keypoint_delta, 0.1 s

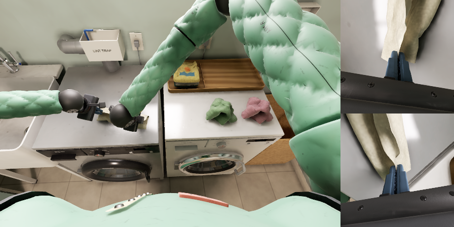R -147 675 412, 12 88 46, 21 -48 85, 2. L -352 672 455, 10 92 39, -22 40 -89, 2. Base. Head 0 56. Camera 723, 0 83 55, 100 -1 0

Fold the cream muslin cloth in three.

R497514487503491520501493511 L496517483504492518506484524 B500500500
